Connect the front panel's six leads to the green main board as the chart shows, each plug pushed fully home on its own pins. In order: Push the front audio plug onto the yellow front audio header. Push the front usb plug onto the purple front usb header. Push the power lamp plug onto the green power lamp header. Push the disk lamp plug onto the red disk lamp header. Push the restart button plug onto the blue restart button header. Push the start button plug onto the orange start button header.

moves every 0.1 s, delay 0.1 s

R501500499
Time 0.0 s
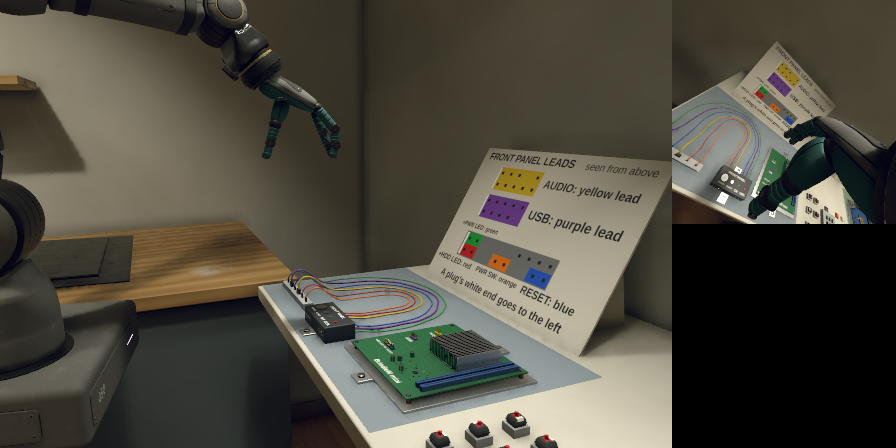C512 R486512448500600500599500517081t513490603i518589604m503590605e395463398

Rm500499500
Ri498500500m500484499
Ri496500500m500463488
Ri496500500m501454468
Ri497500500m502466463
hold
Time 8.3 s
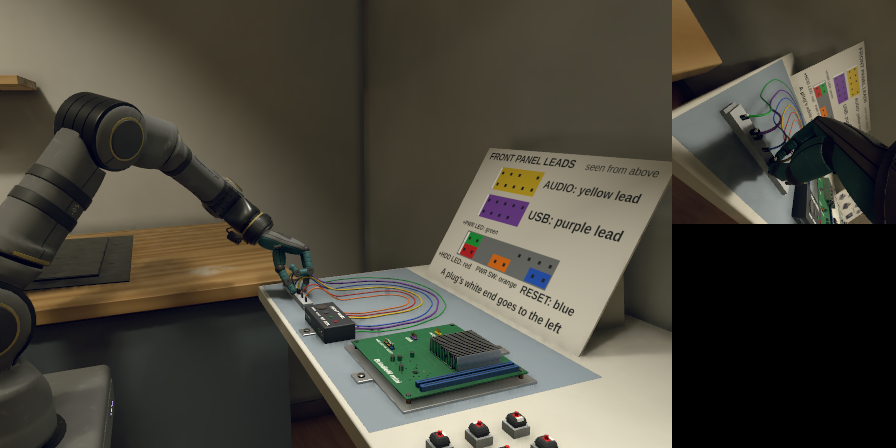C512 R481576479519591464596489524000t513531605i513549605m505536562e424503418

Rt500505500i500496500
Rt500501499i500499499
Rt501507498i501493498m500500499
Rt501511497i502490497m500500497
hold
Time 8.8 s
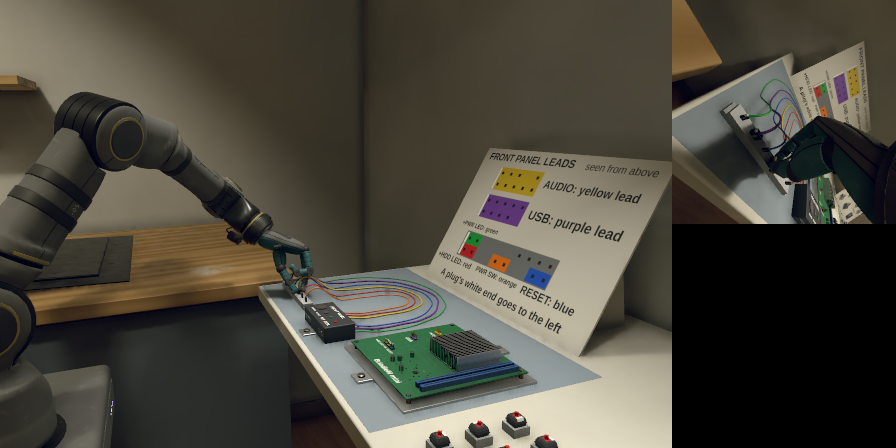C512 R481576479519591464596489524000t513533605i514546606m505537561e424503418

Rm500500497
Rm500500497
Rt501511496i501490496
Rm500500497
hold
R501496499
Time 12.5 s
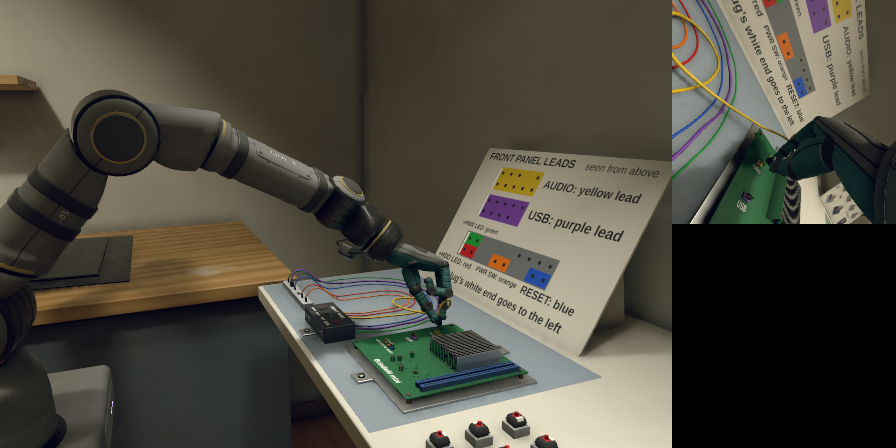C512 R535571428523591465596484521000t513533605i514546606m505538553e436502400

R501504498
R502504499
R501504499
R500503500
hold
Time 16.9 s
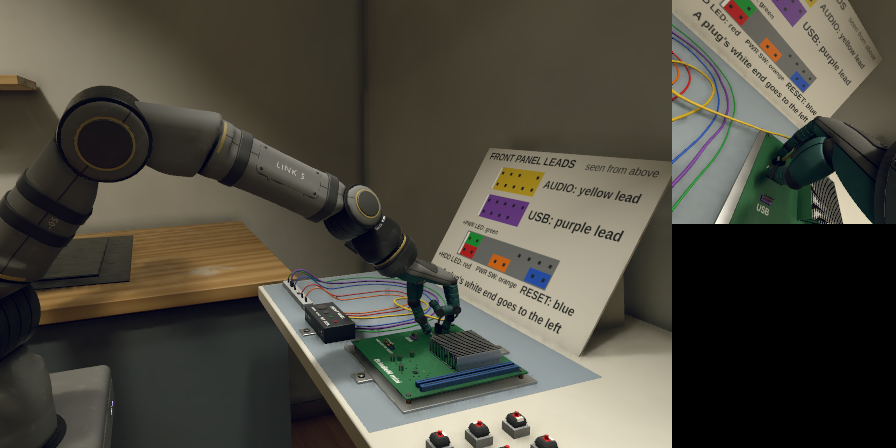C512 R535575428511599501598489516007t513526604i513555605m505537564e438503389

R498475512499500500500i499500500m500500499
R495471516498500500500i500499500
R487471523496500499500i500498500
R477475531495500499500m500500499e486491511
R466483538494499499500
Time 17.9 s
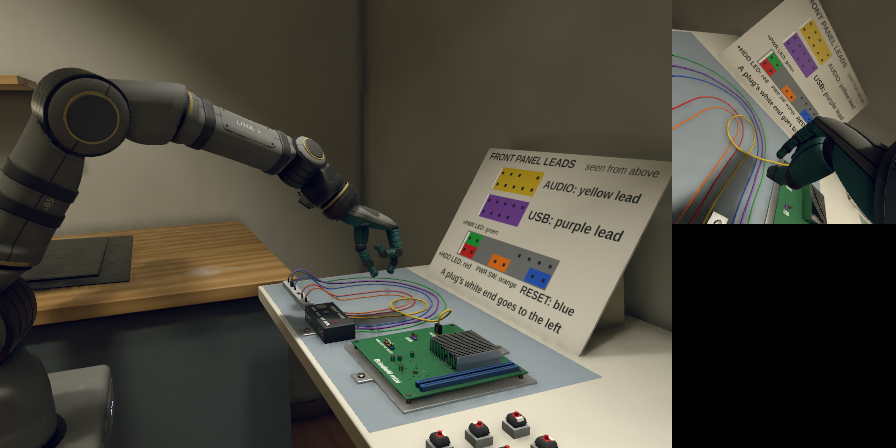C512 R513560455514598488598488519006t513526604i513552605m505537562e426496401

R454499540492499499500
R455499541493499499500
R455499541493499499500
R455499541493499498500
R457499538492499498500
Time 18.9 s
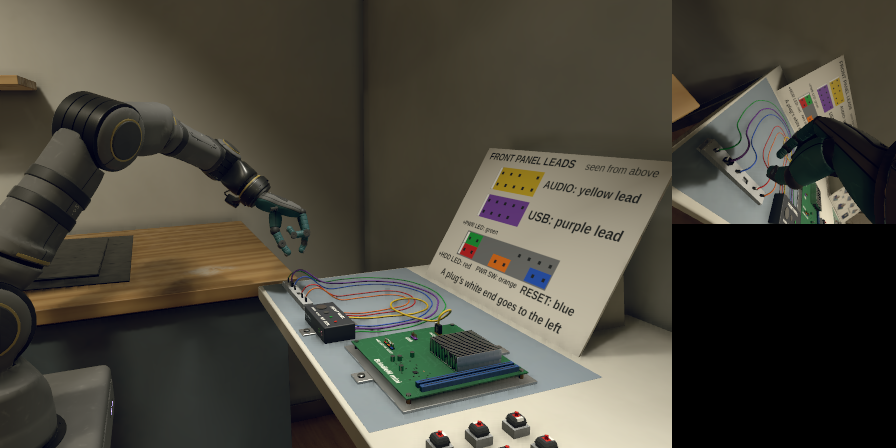C512 R478560487519593467597488523006t513526604i513553605m505537562e424503419

R495513509499500500500
R497514508499499499500
R497515507
R498514507499500500500
R499509504499500500500
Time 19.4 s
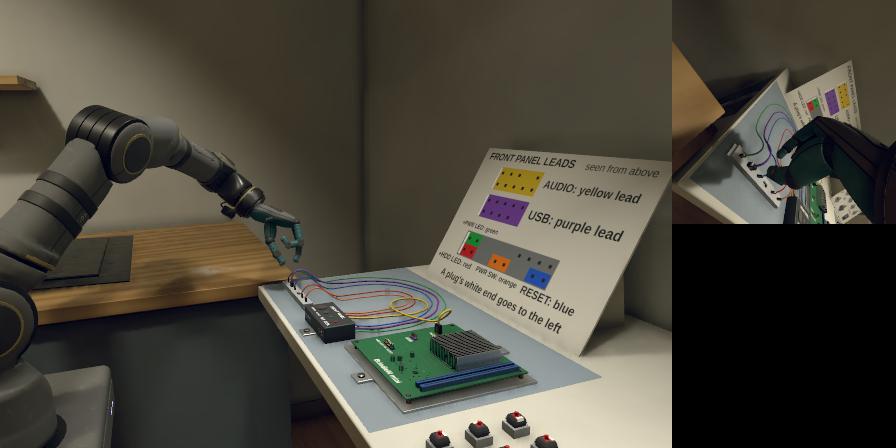C512 R475567492520592465597488523006t513526604i513553605m505537562e424508426

hold
hold
hold
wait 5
R502505496
R503511494
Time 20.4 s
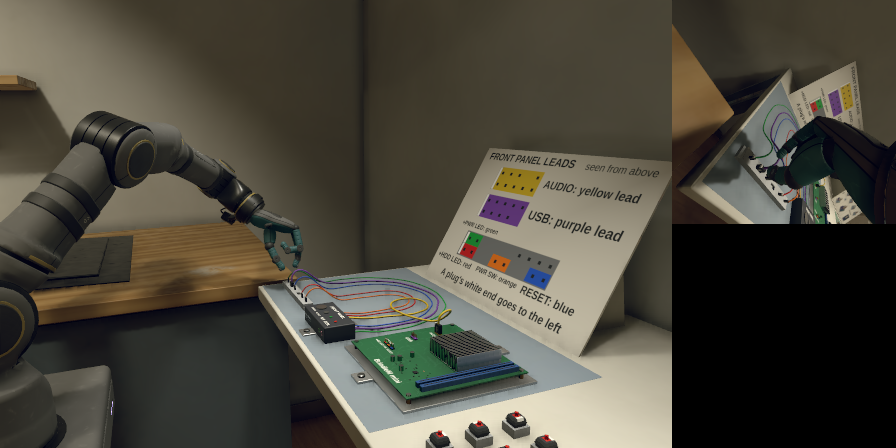C512 R475569493520591465597488523006t513526604i513553605m505537562e425509426

R504514493
R504514493
R503512494
R502509495
hold
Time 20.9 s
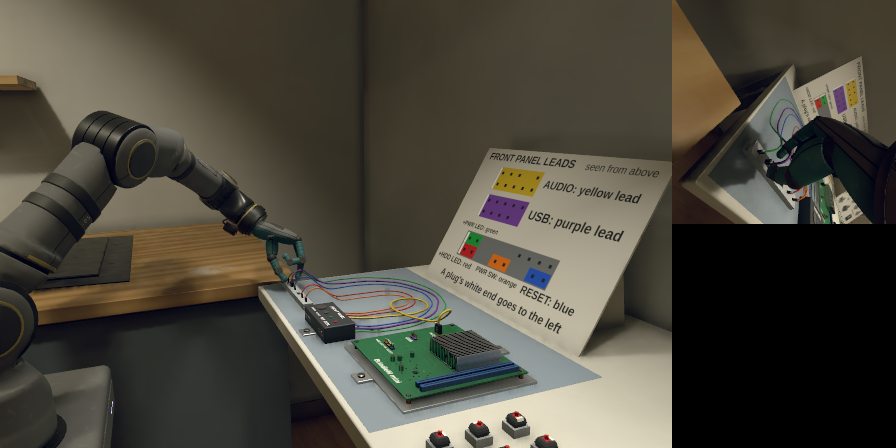C512 R477575490520591465597488523006t513526604i513553605m505537562e425509426

R501502498
hold
hold
hold
hold
R501499500
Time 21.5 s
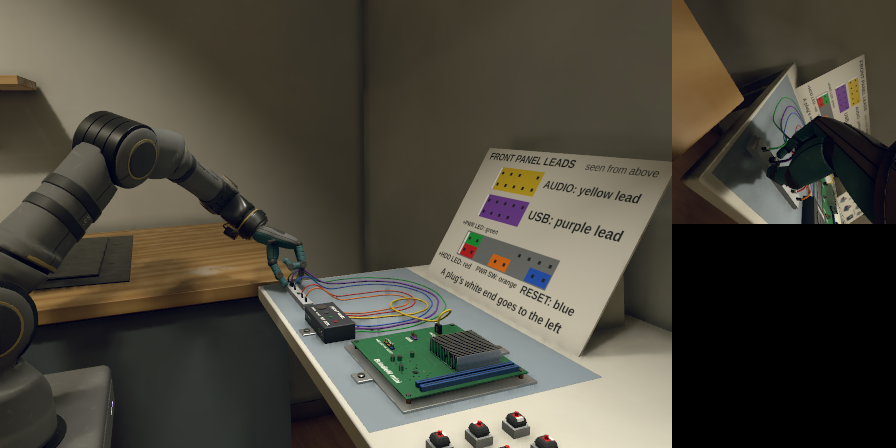C512 R477576490520591465597488523006t513526604i513553605m505537562e426509425

hold
hold
hold
Rt500504500i500497500
hold
Rt500504500i500496500
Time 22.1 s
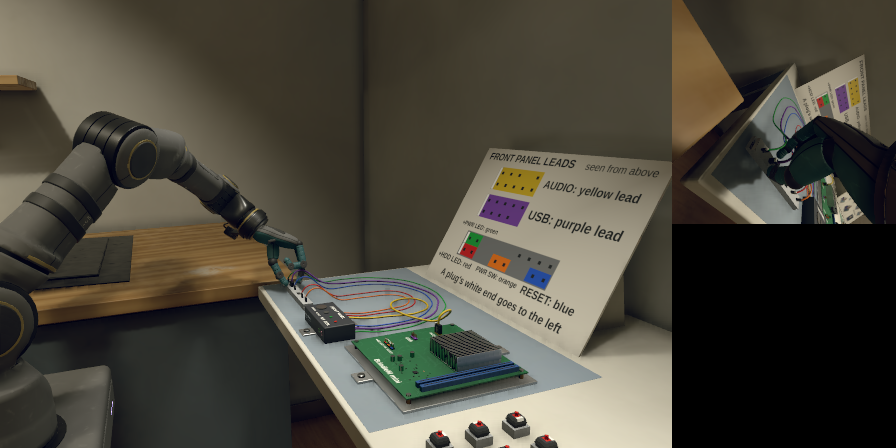C512 R477576490520591465597488523005t513527604i513552605m505537562e426509426

Rt500504500i500496500
Rt500504500
Rt500504500i501496500
Rt500499500i501496500
Rt500503499i500498499
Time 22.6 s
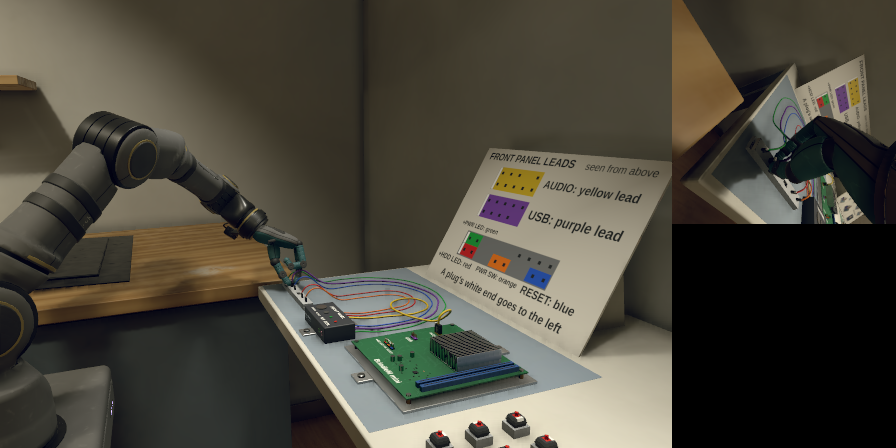C512 R477576490520591465597488523000t513532605i514547606m505537562e426509426

R500500499t501509497i501493497m500500498
Rt501511497i501492497m500500497
hold
Rm500500497
hold
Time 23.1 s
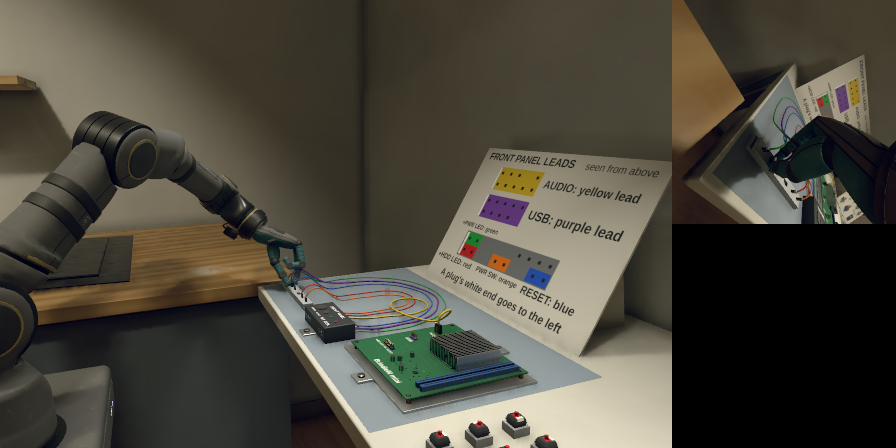C512 R477576490520591465597488523000t513532605i514546605m505537559e426509426

Rm500500497
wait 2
R501495499m500500498
R501491499
R501484498
R502479496m500500498
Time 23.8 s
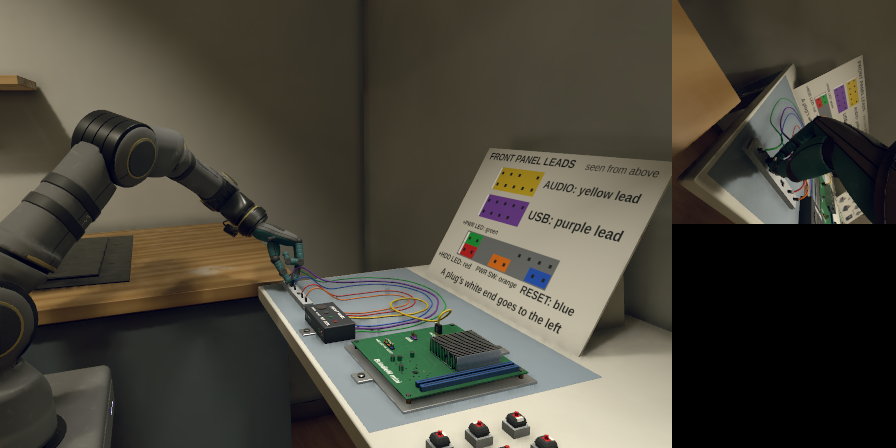C512 R477574490520591464597488523000t513533605i514546605m505537555e425508425

R507474489
R515473480
R526480467
R534489457
R539496451
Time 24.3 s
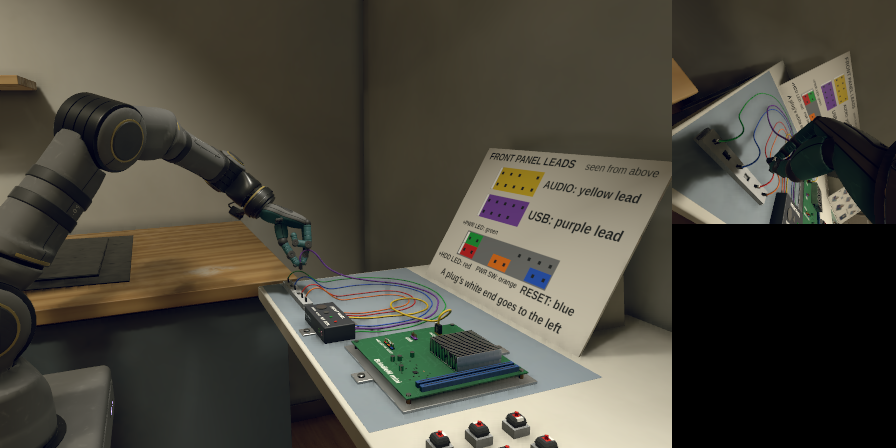C512 R483564481520591465596488524000t513533605i514546605m505537553e424503419

R540498449
R540499449
R539499449e502491476
R539498449
R540498450
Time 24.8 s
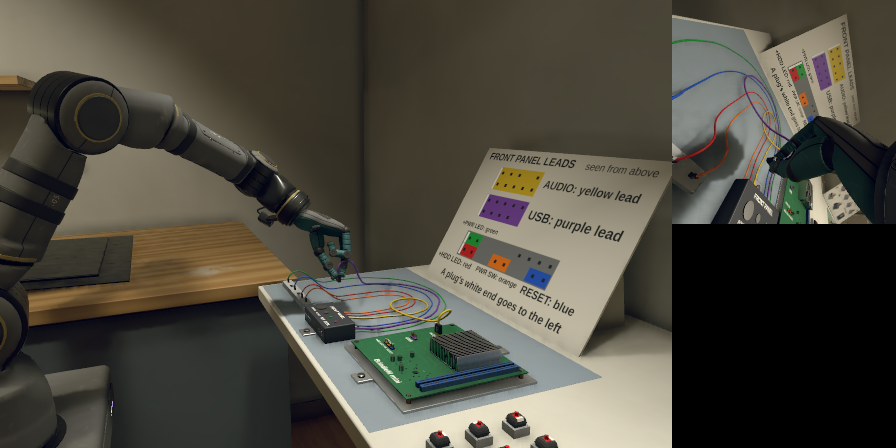C512 R501564458519591465597489523000t513533605i514546605m505537553e424497406

R540499450
R540499450
R537498452
R534499456
R528504465
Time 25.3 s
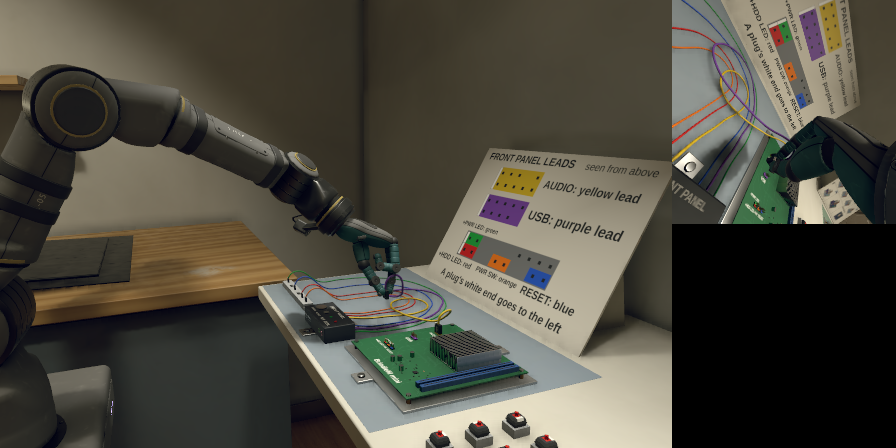C512 R520563433519592465597489523000t513533605i514546605m505537553e426496397

R521511474
R513515483
R508516489
R504512495
R502507498
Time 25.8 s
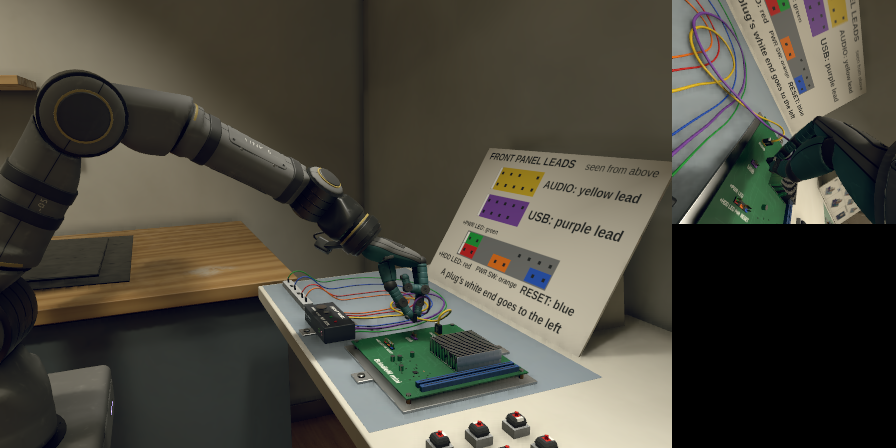C512 R526569425519592465597489523000t513533605i514546605m505537553e430497396

hold
R500501500
R500501500
hold
hold
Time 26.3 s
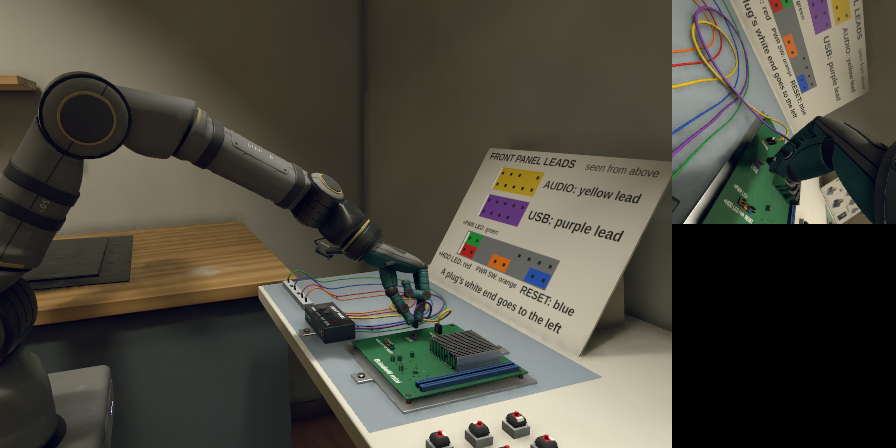C512 R526570425519591465597488523000t513533605i514546605m505537553e430498396

hold
R499501500500498500500
R499503500500497500500
R499504500
R500504499
R501504499
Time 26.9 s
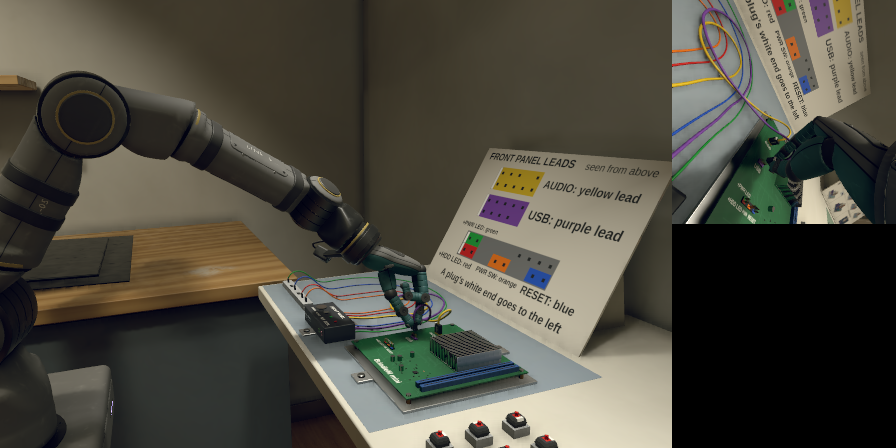C512 R526571425520591465596488526000t513533605i514546605m505537553e430497396

R502504499
R501504499
R500503499
hold
R500501500501500500500
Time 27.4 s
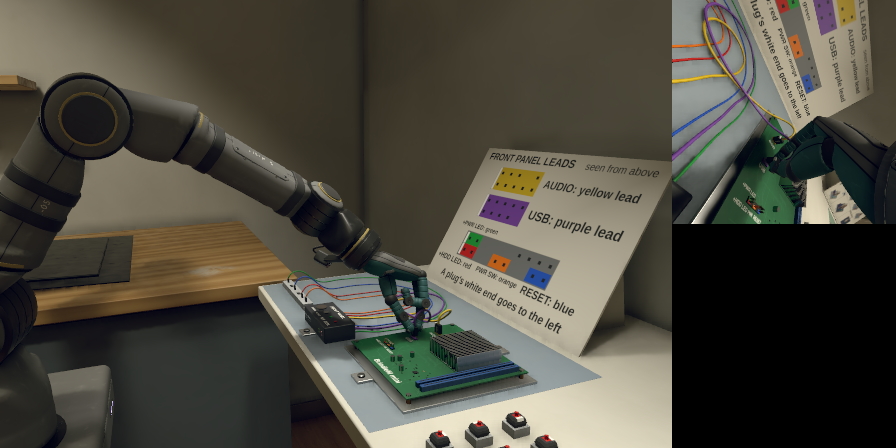C512 R526573424520591465596489526000t513533605i514546605m505537553e430498396

hold
hold
hold
R501500499506500503500
R501500498513500506500
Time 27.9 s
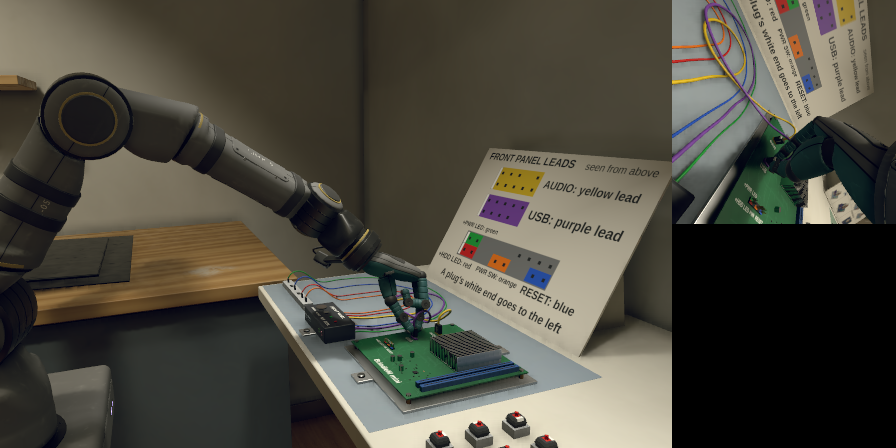C512 R526573425520593468596489526000t513533605i514546605m505537553e430498396

R501499497517500507500
R501499497519500507500
R501500497519500507500
R501500497518500507500
R501499498512500504500
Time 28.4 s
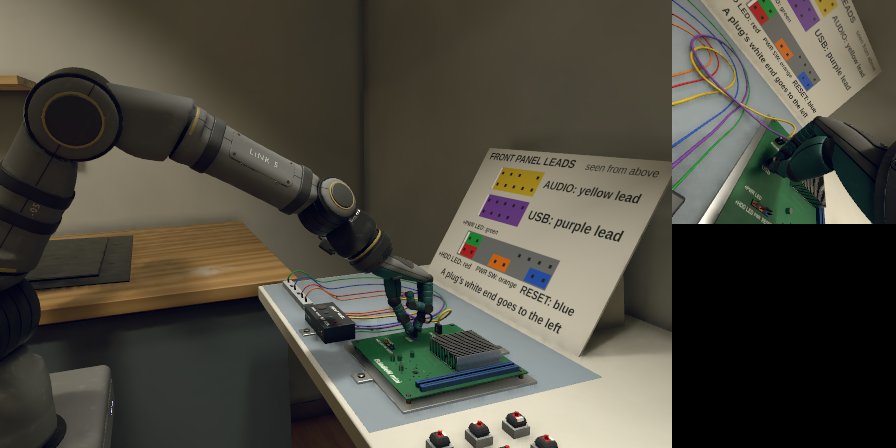C512 R526573424510599493597492523000t512533605i514546605m505537553e431497390

hold
hold
hold
hold
R500502501t502512496i502488496
R500505501t503523489i504478489m500500501
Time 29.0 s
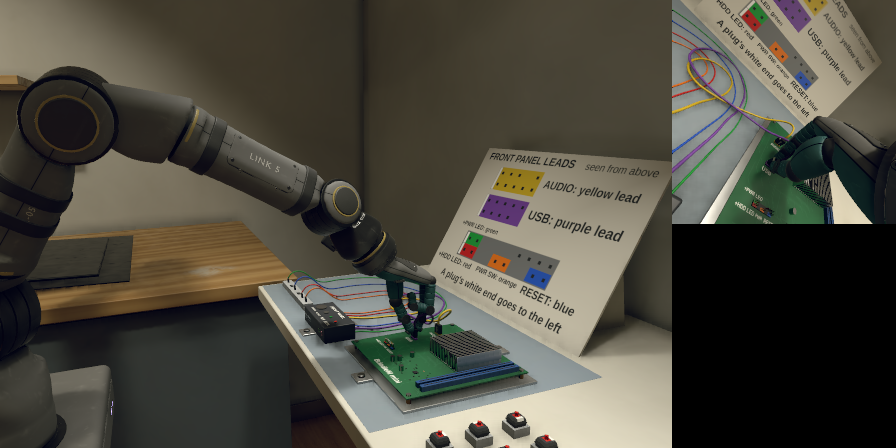C512 R526573424508600500597492522000t512533605i514546605m505537553e432498386

R500508500t505534480i507468479
R500511500500500501500t506535479i508467478m500501500
R500513499
R501515499m500500499
R501514499m500500499
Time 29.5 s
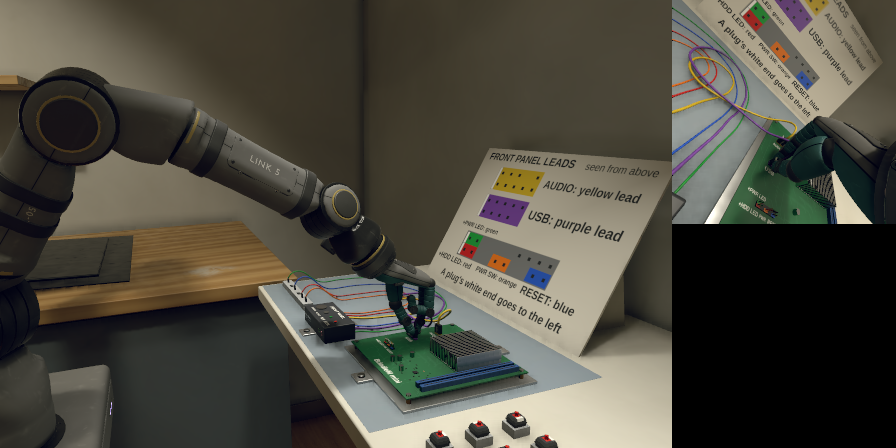C512 R526575424509600501597492522000t510535604i514545605m505538554e432498386

hold
hold
hold
R501505499t508531483i507471481
R501501499t505516492i503484491m500500502
R500500499t503498499i500501499m500499505
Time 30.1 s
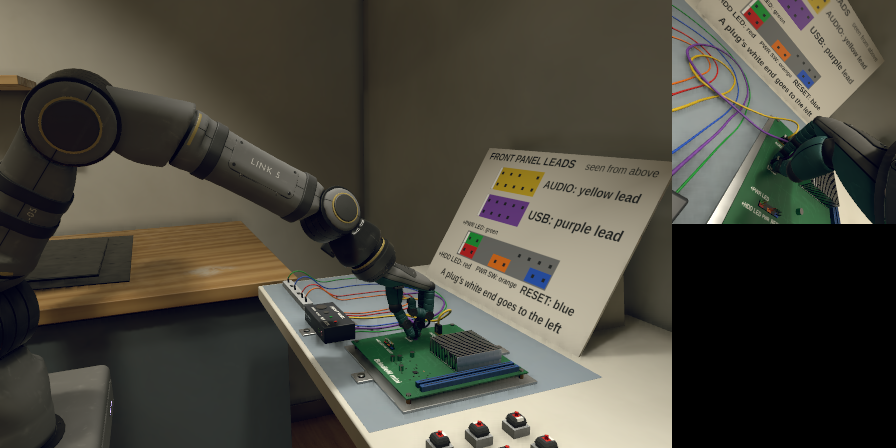C512 R526575425508600500597492522000t510535604i514544605m505538553e432498386

Rt503492501i499508501m500499505
R500501500t503491501i498509501m500500505
Rt502492501i498508501
Rt501496500m500500502
Rt500497500i499504500m499500503
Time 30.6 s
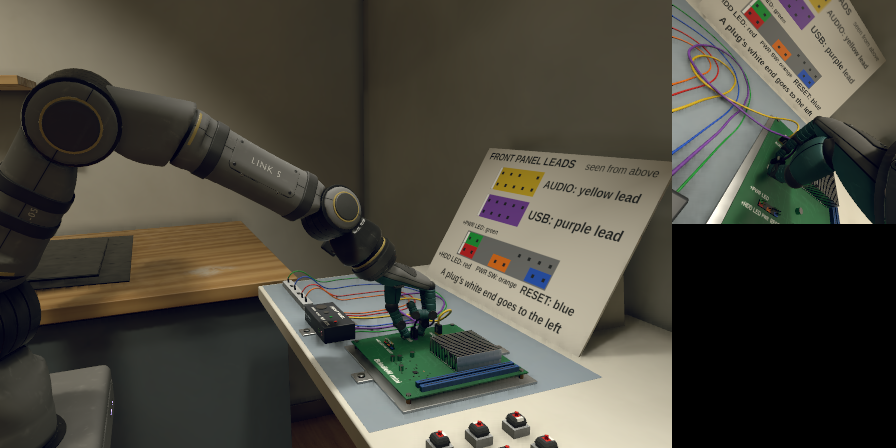C512 R526575425507600500597493522006t513526604i513552605m506537560e432498386

hold
Rt500498501i499503500m500499503
hold
R501499500m500499502
R500492503m500500501
R499483507t499499500
R497474512499500499500t499501500i499501500e494496500
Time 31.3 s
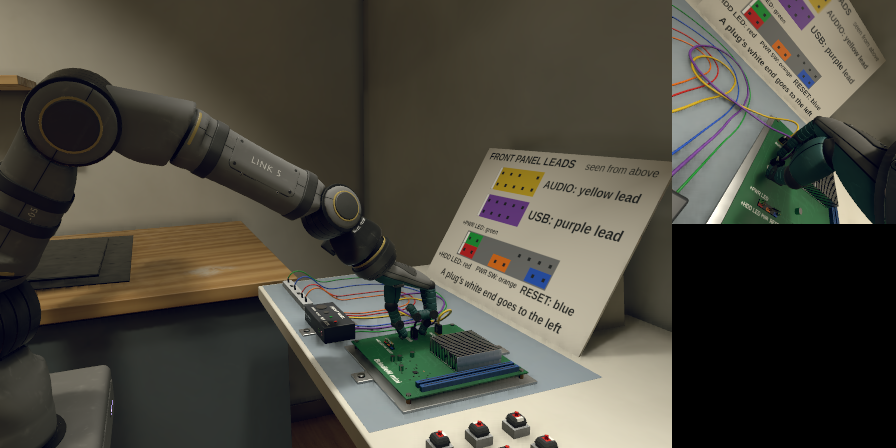C512 R526574425507600500597493522008t513524605i513555605m505536564e432498386

R495470516498500499500m500500499
R488471525496500499500i500498500
R479475534495500498500t500501500
R470484542494501497500i500498500m500500499
R464492546493501497500
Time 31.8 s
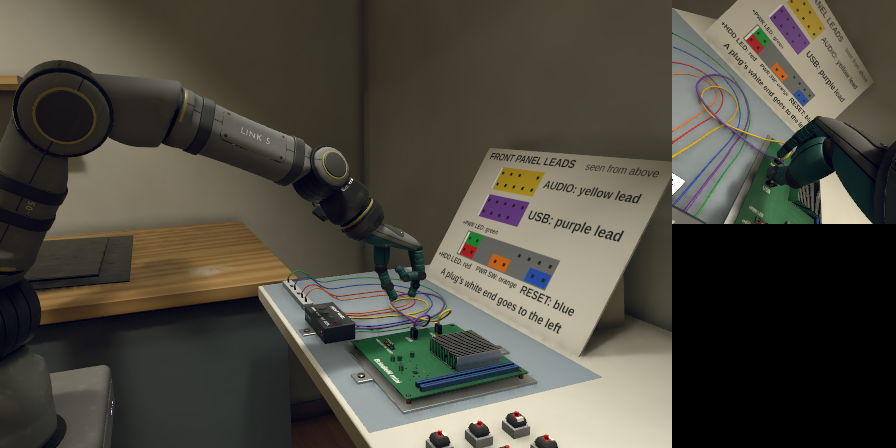C512 R522562434509600496597492523007t512525605i513554605m505536564e428496389

R461497548493501498500
R460498548493500498500
R461499548493500498500
R461499548493500497500
R461499548493501497500
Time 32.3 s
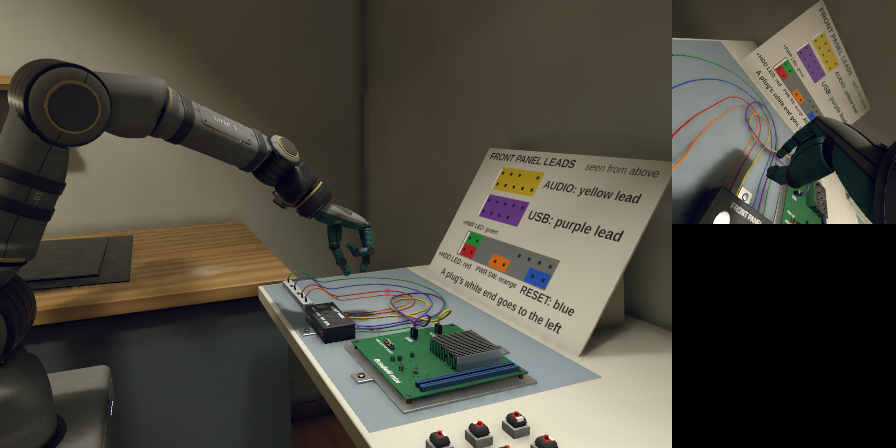C512 R503560459513598484597491523006t512526605i513553605m505536563e423495401

R460498548493501497500
R460499548493501498500
R461499548493500498500e507518533
R463500545492500498500
R466500541492500497500
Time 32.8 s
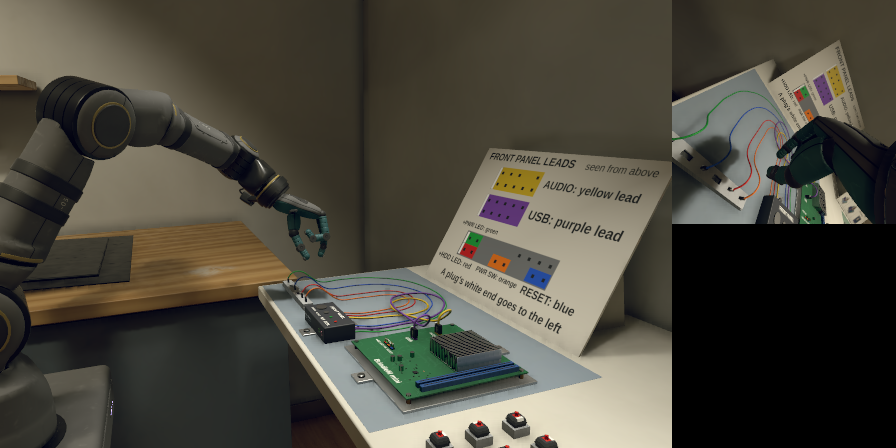C512 R487559479517595473597489523006t512526605i513553605m505536563e424499412

R473503533494500498500
R481506525496500498500
R489510517
R493512512
R495513509499500500500
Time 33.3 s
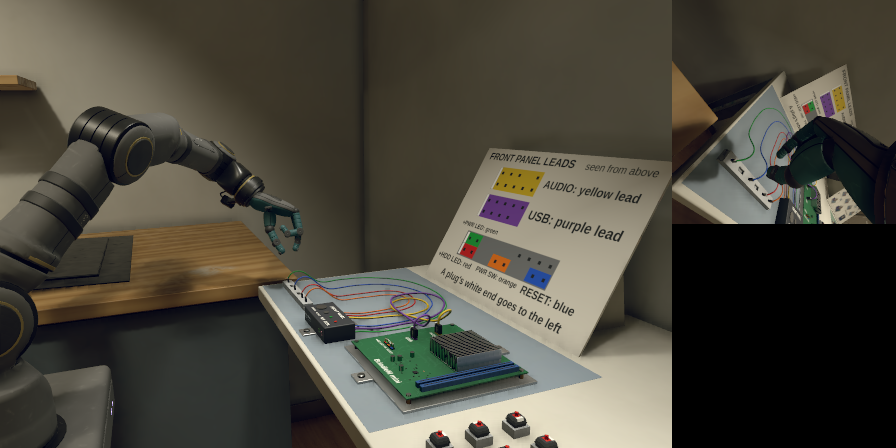C512 R475561494520592465597488523006t512526605i513553605m505536563e425508426

R497514508
R497515508499500499500
R498514507499500499500
R498510504
hold
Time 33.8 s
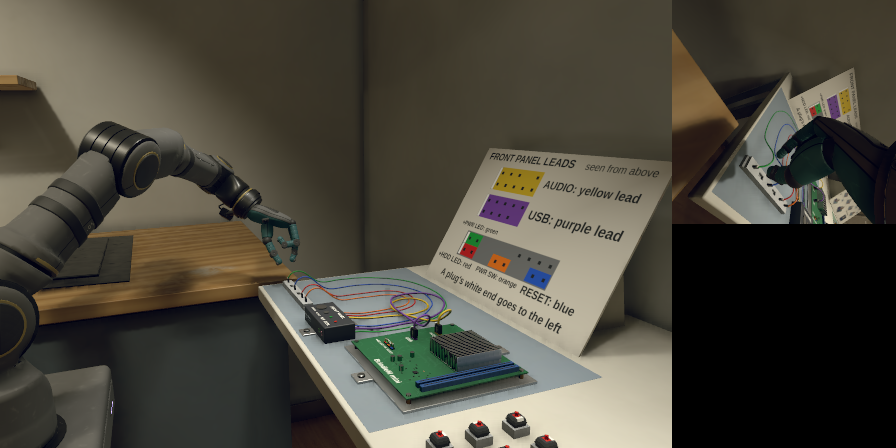C512 R473568498520591463596488523006t512526605i513553605m505536563e424514431

hold
hold
R502505497
R504511495
R505515493499500500500
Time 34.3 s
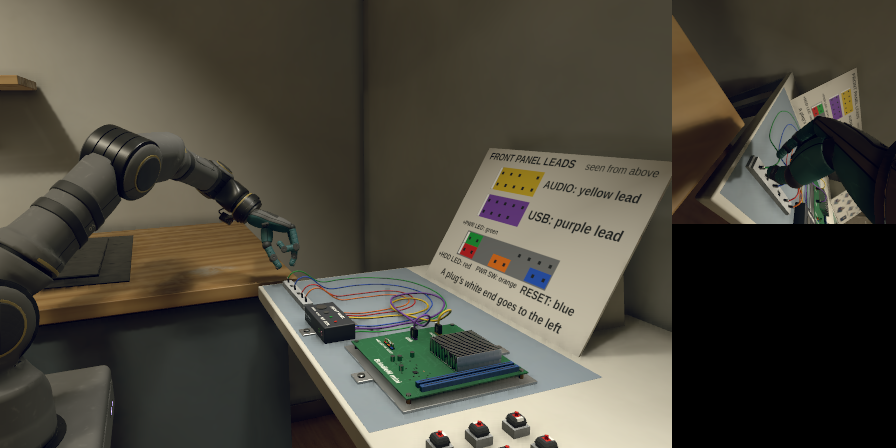C512 R474571498520591463596488524006t512526605i513553605m505536563e425514431

R504515493
R503512494
R502508495
R502504497
hold
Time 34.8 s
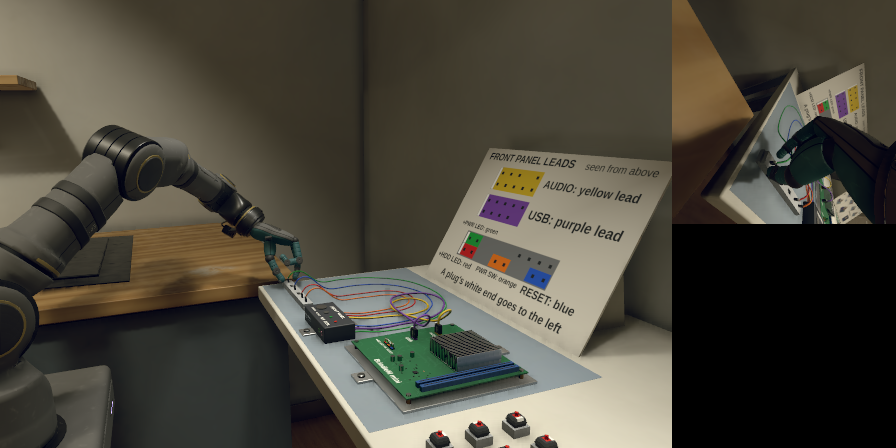C512 R475576496520590462596488524006t512526605i513553605m505536563e426514430

hold
hold
Rt500504500i500497500
Rt500506500i500495500
Rt501506500i501494500
Rt501506500i501494500
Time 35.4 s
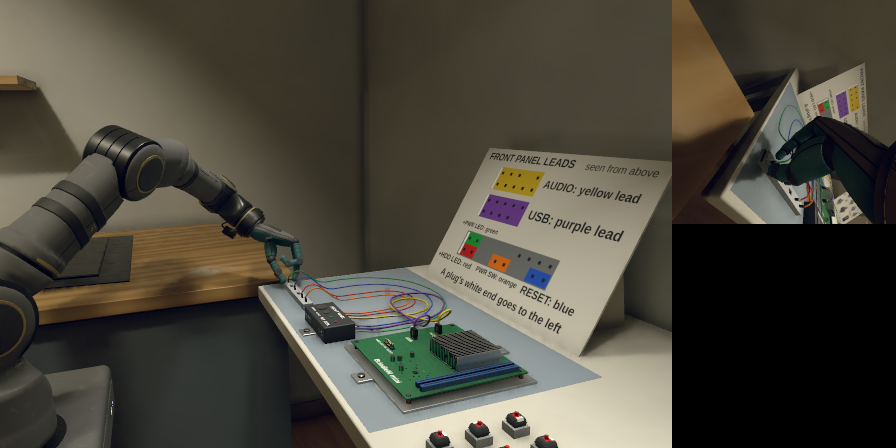C512 R475576496520590462596488524001t512529605i513550606m505536563e426514430

Rt501506500i501494500
Rt500504500i501494499
Rt500501499
Rt501508497i501494498m500500499
Rt501513496i501490497m500500497
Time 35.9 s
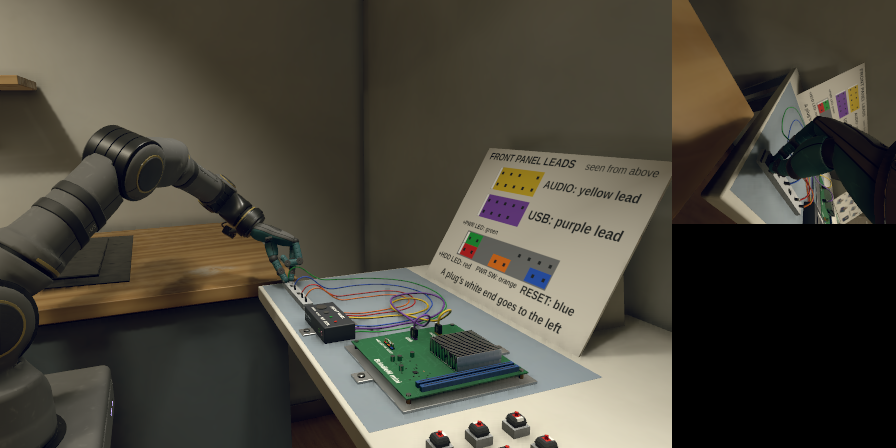C512 R475576496520590462596488524000t512532605i514544606m505536563e426514430

Rt501515495i502488495
R501500499m500500497
Rm500500497
hold
Rm500500497
